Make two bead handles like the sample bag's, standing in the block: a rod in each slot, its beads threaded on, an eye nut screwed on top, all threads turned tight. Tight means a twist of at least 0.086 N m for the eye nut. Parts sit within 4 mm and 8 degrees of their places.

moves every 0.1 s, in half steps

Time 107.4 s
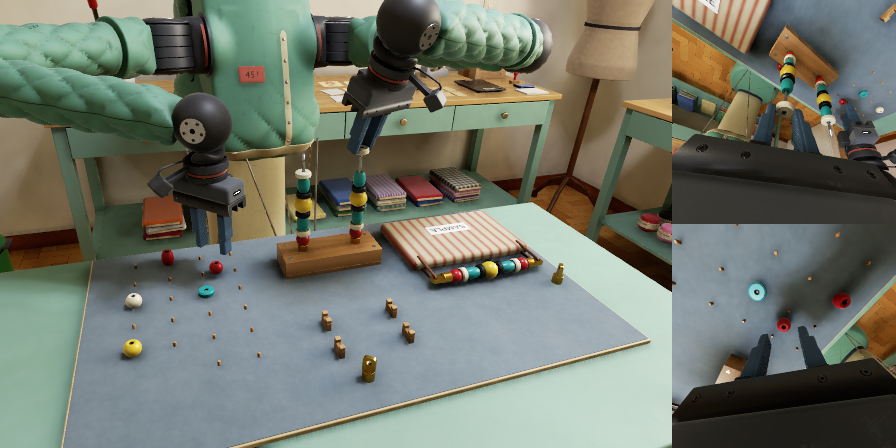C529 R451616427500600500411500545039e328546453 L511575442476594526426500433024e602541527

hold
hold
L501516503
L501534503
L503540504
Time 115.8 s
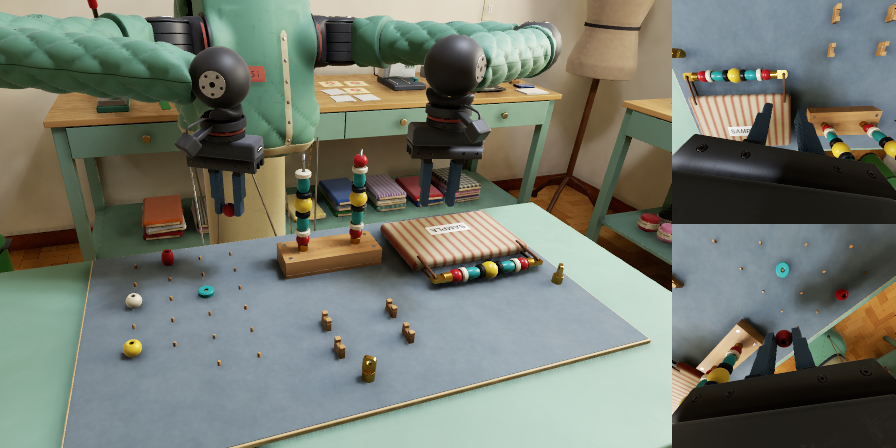C529 R459598429500600500402500519023e334538450 L547594428500600494400500494032e613544540

R543428510500482500500 L603534499505504498500e518524521
R545428509500480500500 L605534500504504500500e516518520
R548430508500480500500 L603532499504504500500
R552432508500482500500 L605532500
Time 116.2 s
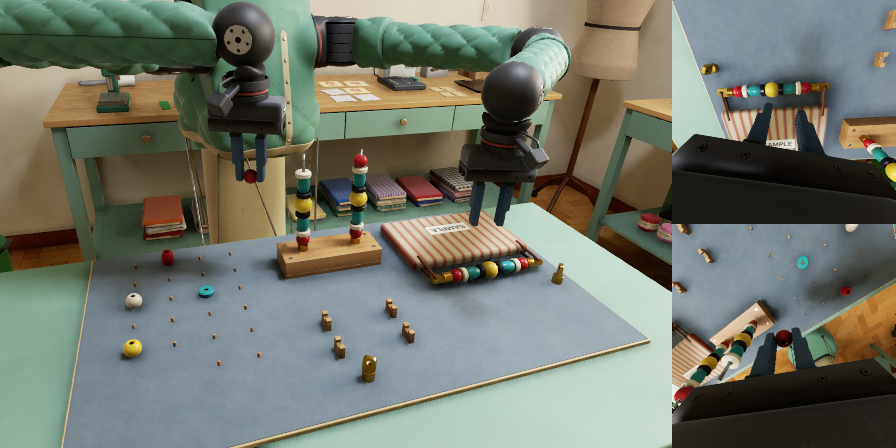C529 R467585431500600500400500506023e343532447 L566601428500600497400500497032e618547546

R557436508500482500500e565468481 L602532497503502499500
R559442509500480500500 L602532497
R560452510500478500500 L598530497
R558466511500478500500 L591526495500502500500
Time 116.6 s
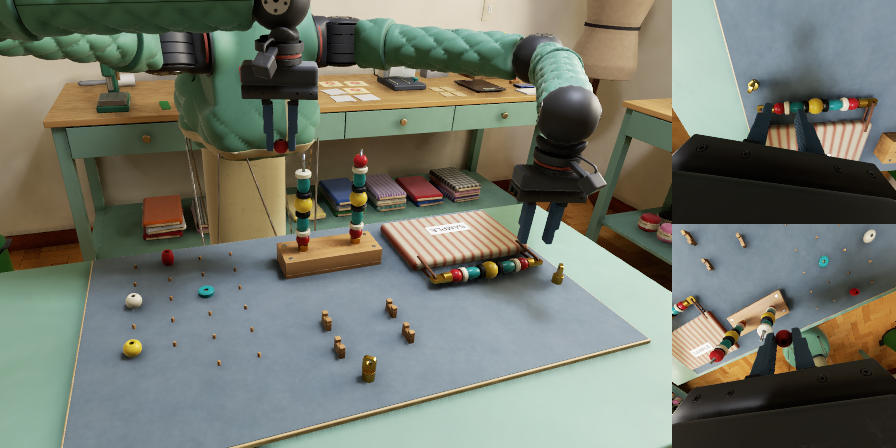C529 R481572432500600500401500490023e356525444 L591609427500600499400500498032e622552551

R544480511500484500500 L571518496
R531488510498488499500 L554512498
R514494508 L527504501
L506498501
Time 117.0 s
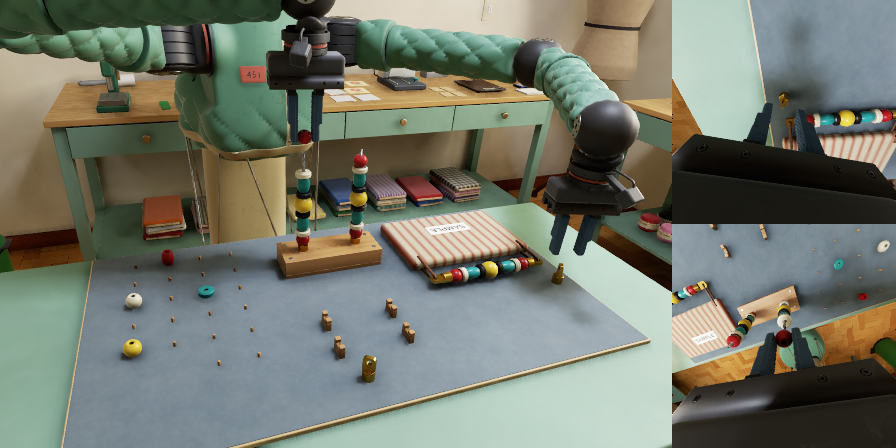C529 R489569434500600500402500481023e363524442 L603613426499600500400499499032e622554553

hold
hold
hold
hold
L497496501
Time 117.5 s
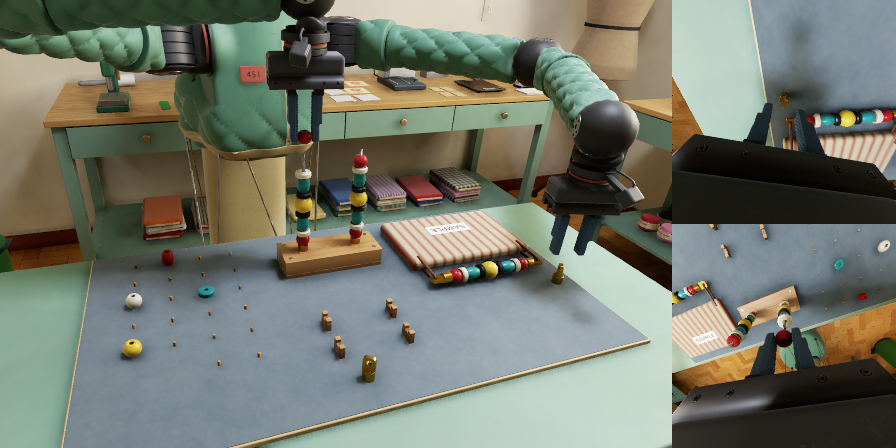C529 R489569434500600500402500481023e363524442 L603613426500600500400500499032e622554553

R497498501 L496496500
hold
hold
hold
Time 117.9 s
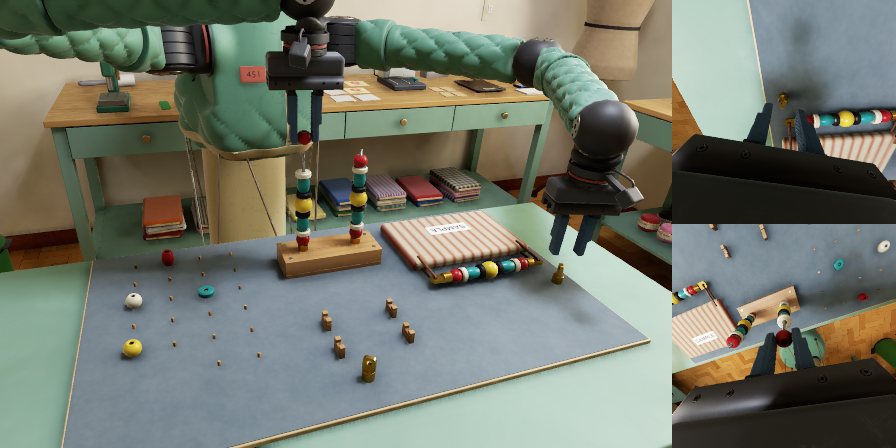C529 R489569434500600500402500481023e363524442 L602613426500600500400500499032e622554552

R499510502 L498518504
R497522501 L498538504
R497528501 L498544504
R499528502e510514494 L499534502
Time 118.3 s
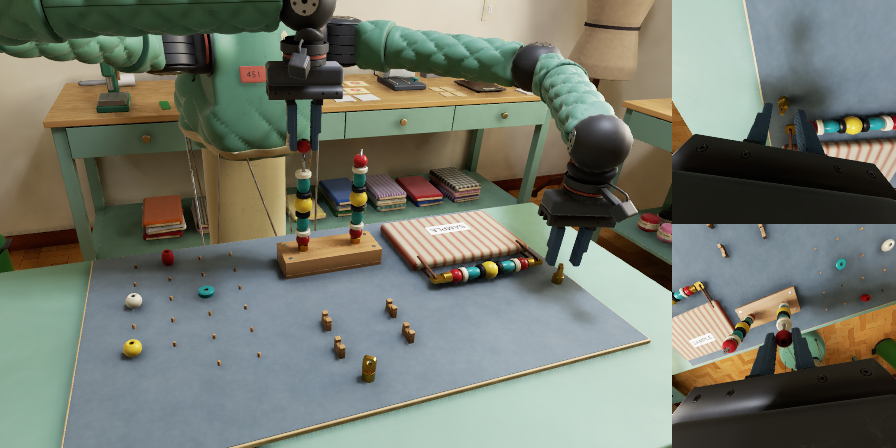C529 R489574434500600500402500481023e362526442 L602620426500600500400500499032e622557552

R499526502 L498524504
R499524502 L498514504500500500468
R497520501 L499504502
R497514501500500500514
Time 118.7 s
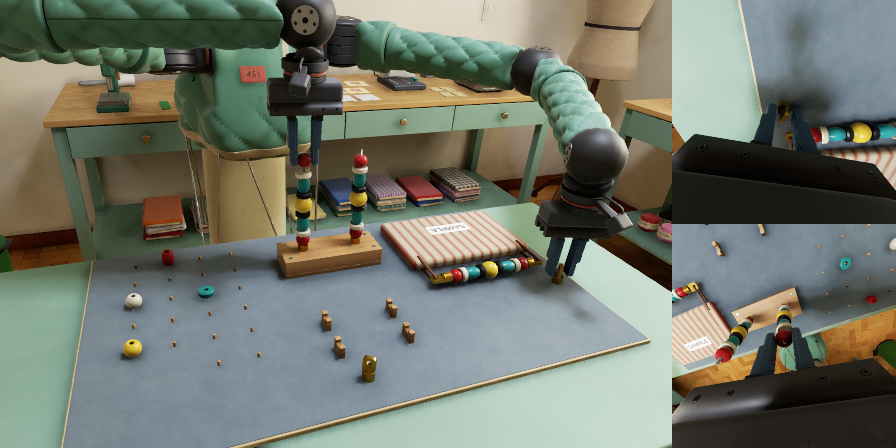C529 R489579434500600500402500481023e362528441 L602624426500600500400500499022e622559552

R497508501 L497498501
hold
hold
hold
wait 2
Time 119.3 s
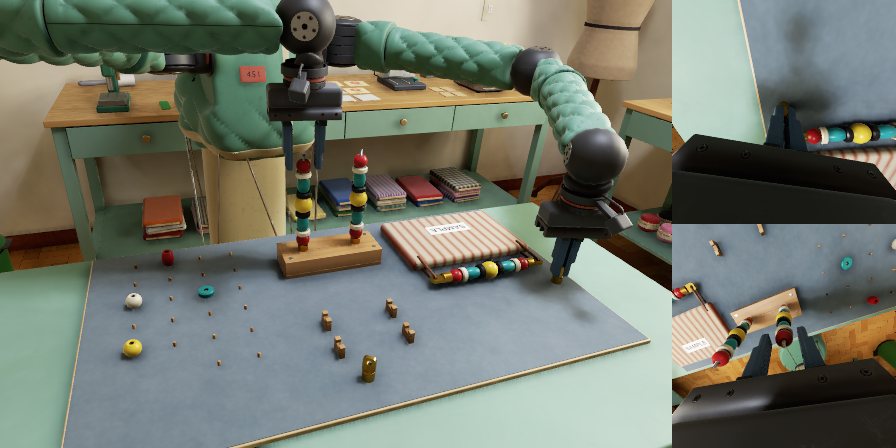C529 R489581434500600500402500481037e362529441 L602624426500600500400500499004e622559552

R500500491500496500500 L496480503500496500500
R505504478500492500500 L491462504500492500500
R510508462500488500500e516512493 L471440507500484500500e490476485
R513512452500486500495 L450430511500474500500
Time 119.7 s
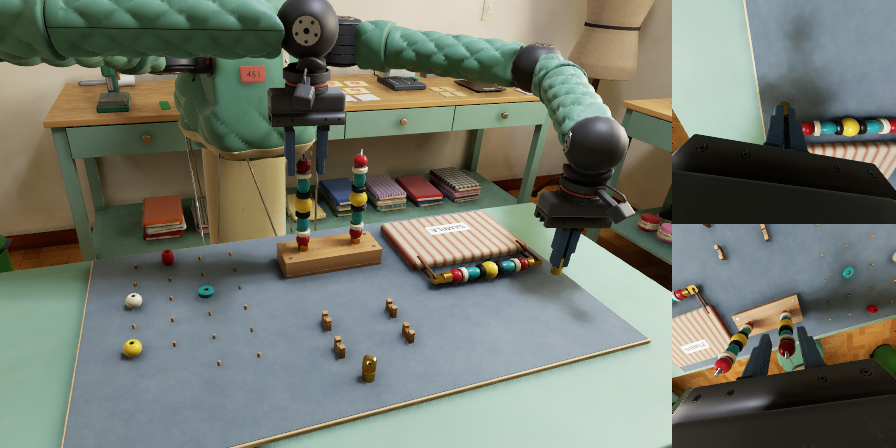C529 R490582429500600500403500476037e363530441 L600618427500600500400500493004e622555552

R517520441500482500500 L432424515500466500500
R519526437500480500500 L422430517500464500500
R520530434500480500500 L415432517502462501500
R525532434498480499500 L413432516502462501500
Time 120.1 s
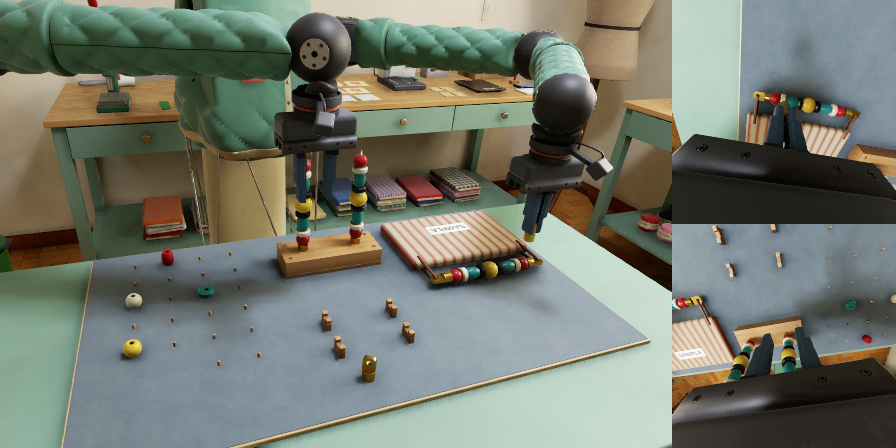C529 R494588415500600501407500462032e370534439 L584603430500600500406500467004e622548552

R524532436498480499500 L411436517500462500500
R524532436498480499500e552524488 L408436518500464500500
R526532437498482499500e554524489 L405438519500464500500
R526532437498482499500e559526489 L405440519500462500500
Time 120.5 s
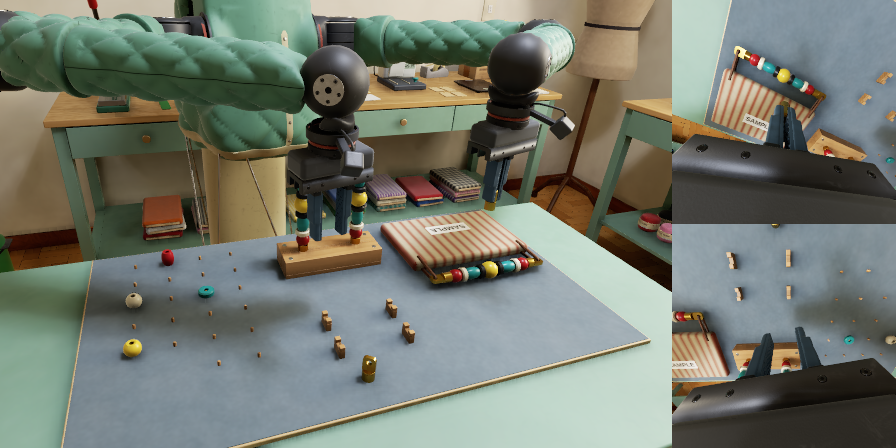C529 R500595401500600500414500449032e378538437 L565590433500600500418500443004e619542548

R526534437498482499500 L405442519502462501500
R526534437498482499500 L405444519501462503500e468470462
R526532437500482500500 L406444517499462502500
R523530437499482502500 L404448518500464500500
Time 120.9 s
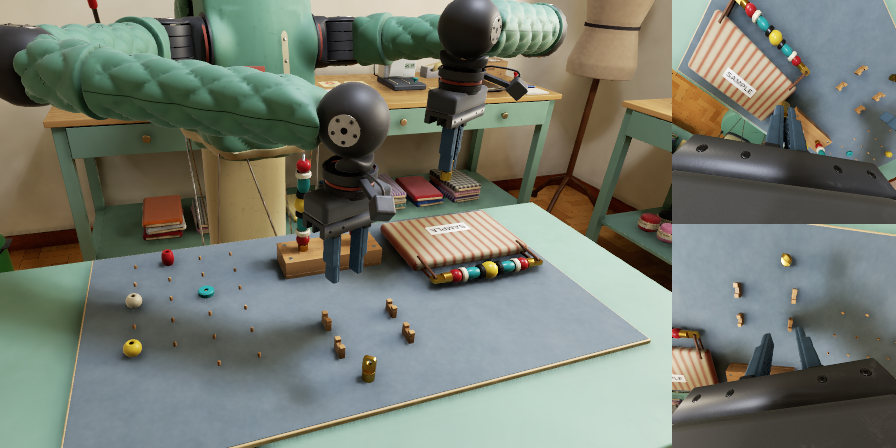C529 R506603387500600501421500438032e388543435 L545579436500600500437500422004e614534543

R524530436497482501500 L401450519500464500500
R526528437498482499500 L401452519500462500500
R522524444498484499500 L405456519500464500500
R520522452498486499500 L408464518500466500500
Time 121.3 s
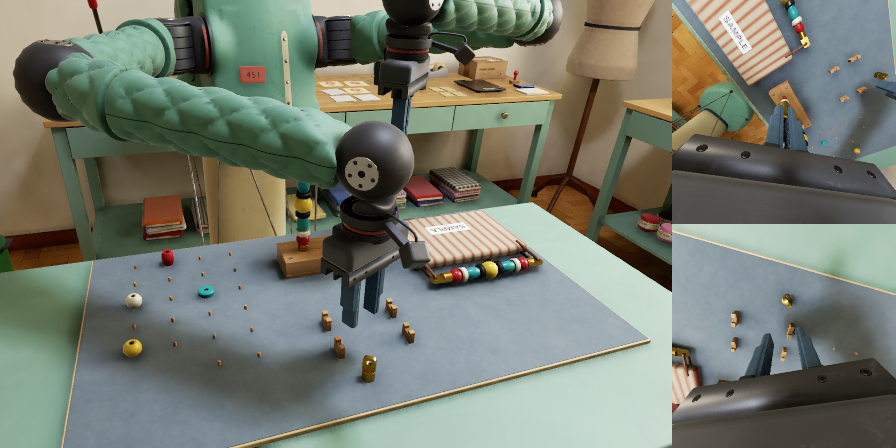C529 R511610373500600501430500428032e399547435 L525569439501600500460500408004e606527535

R515516460498488499500 L423476515499474502500e463484464
R510510474498492499500 L446488511499476502500e473490474
R507502488 L472494510499452502500e484494484
L492496507500426500500e490494492
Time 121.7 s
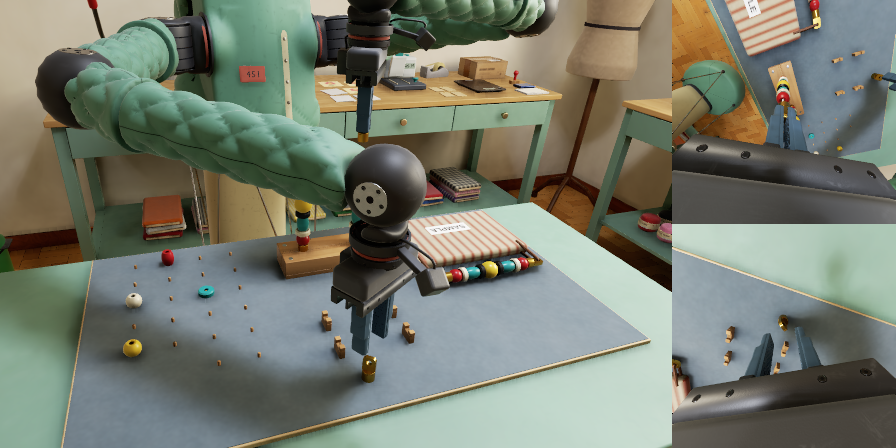C529 R513613367500600500435500424032e405549435 L512567441500600500485500401004e601522531

R501496503 L501496503500412500500e491490495
L501498503499412502500
L501498503499410502500
L501496503500410500500e492486498
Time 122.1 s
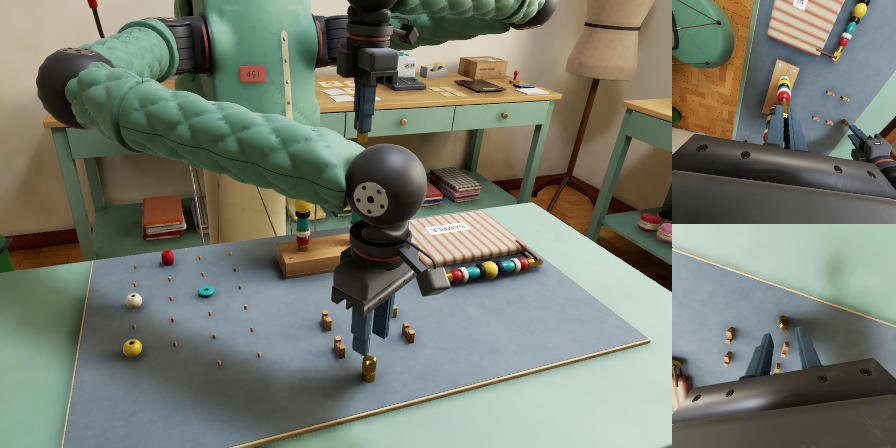C529 R513613367500600500435500424032e405549435 L512567442500600500549500413004e601518532

L499496502500410500500
L498496504500410500500
L498496504500410500500
L499496502500414500500e489484496
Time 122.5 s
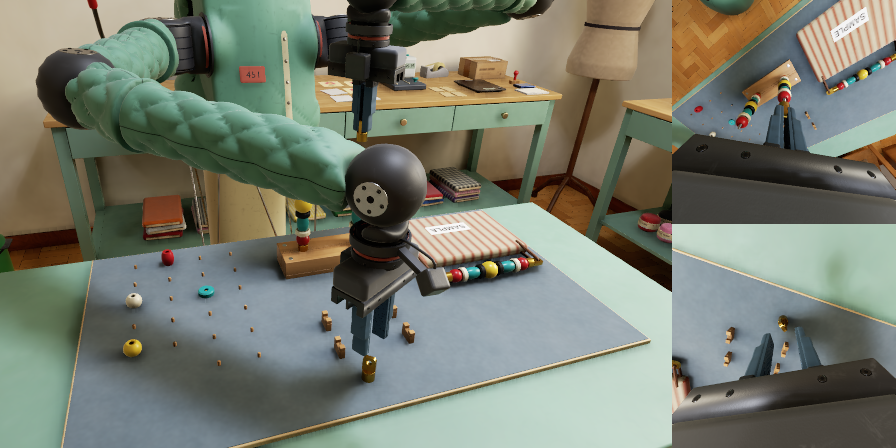C529 R513613367500600500435500424032e405549435 L512566442500600500593500462004e599513533

L501498503500448500500
L501496503500480500500
hold
hold
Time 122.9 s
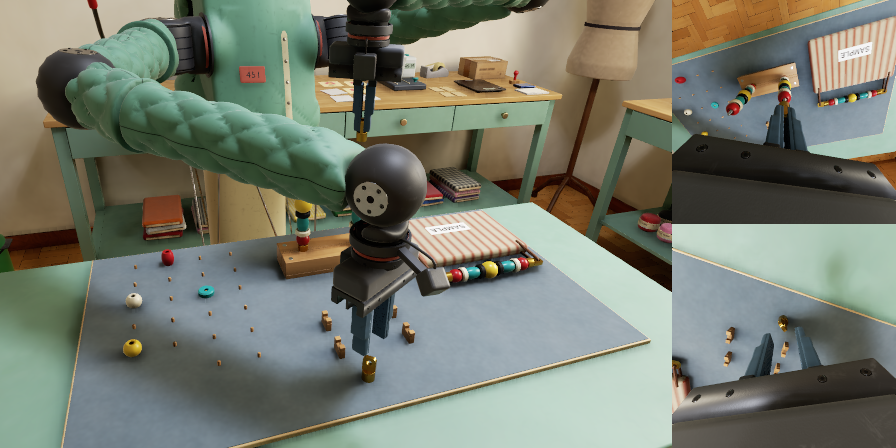C529 R513613367500600500435500424032e405550435 L512566441500600500599500485004e599510534

hold
hold
L500496504
R501494503 L502496505
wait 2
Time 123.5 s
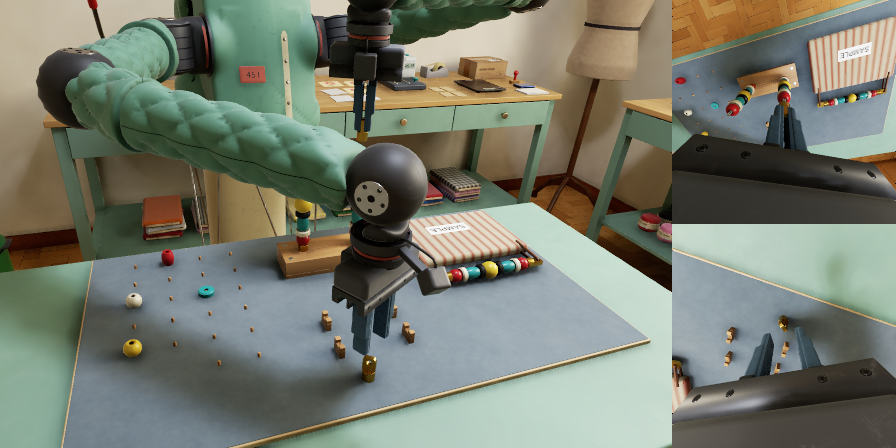C529 R513613367500600500435500424032e405549435 L512566442500600500599500485004e599511534

R500498504
hold
R501508503 L501504503
R501528503 L501514503
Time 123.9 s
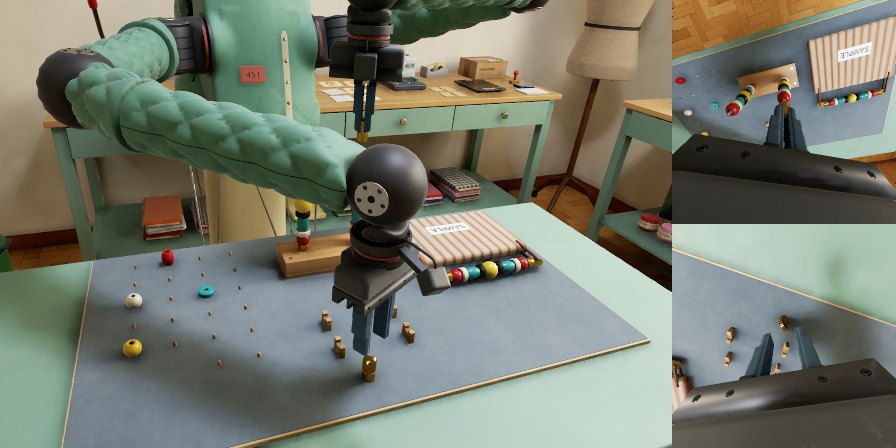C529 R514613367500600500435500424032e405550435 L512567442500600500599500485004e599511534

R501542503 L501522503
R499540502 L501520503
R499528502 L501512503
R498518504
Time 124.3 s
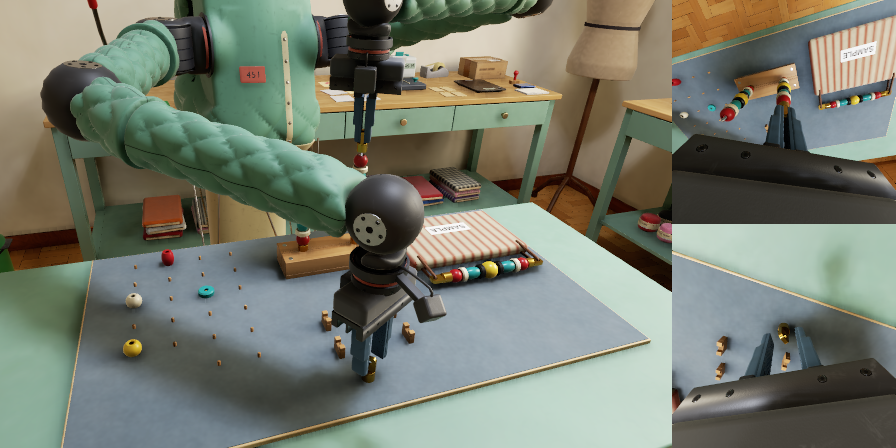C529 R514622367500600500435500424032e406554435 L513571442500600500599500485004e600513534

R500508504 L498498504
hold
hold
R499496502500500500468
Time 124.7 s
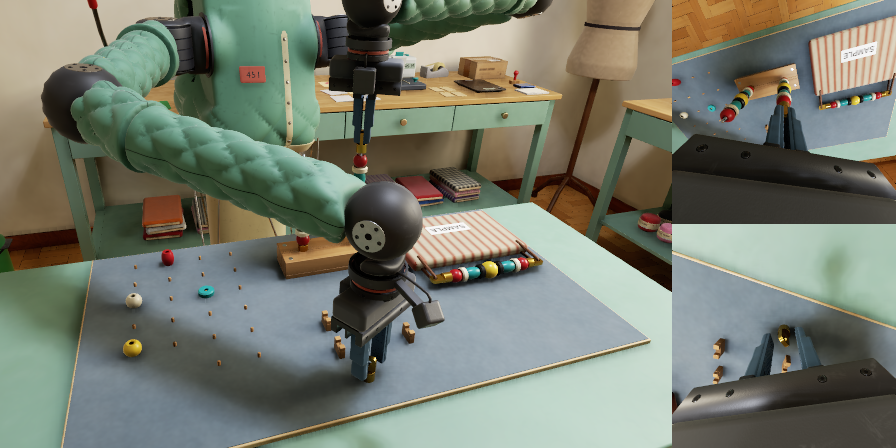C529 R514624367500600500435500424032e406555435 L512572442500600500599500485004e600513534

hold
R499498502
hold
hold
